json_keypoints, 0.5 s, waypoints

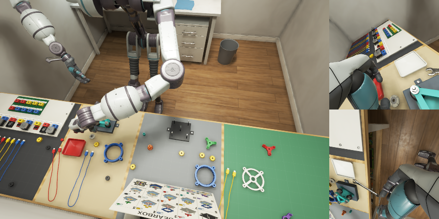R 408 -263 133, 46 89 -5, -3 -5 -100, 22, tips 21 37 154, 30 79 154, 6 79 154. L 750 -121 86, -1 0 -100, -9 100 0, 28, tips 24 -25 134, 25 -92 135, 9 -54 93. Base. Camera 1069 439 984, -51 -13 -85, -18 98 -4
{"right": {"points": [353.6, -369.8, 139.2, 408.8, -262.2, 153.7, 407.5, -264.1, 111.6], "thumb": [21.2, 36.9, 153.6], "index": [29.7, 79.4, 154.4], "middle": [6.0, 79.4, 154.0]}, "left": {"points": [751.6, -120.5, 205.6, 747.8, -96.8, 85.6, 752.1, -144.6, 85.7], "thumb": [23.8, -24.7, 133.7], "index": [24.6, -91.6, 135.3], "middle": [8.5, -54.5, 92.8]}, "base": [0.0, 0.0, 0.000]}

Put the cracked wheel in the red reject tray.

{"right": {"points": [354.0, -368.6, 138.7, 409.2, -260.9, 153.7, 407.8, -262.8, 111.0], "thumb": [21.2, 37.2, 153.7], "index": [30.2, 79.9, 154.4]}, "left": {"points": [755.4, -118.5, 114.3, 752.4, -94.9, -5.8, 756.5, -142.9, -5.7], "thumb": [23.8, -24.0, 133.9], "index": [24.1, -91.7, 135.4], "middle": [8.6, -54.5, 92.6]}}
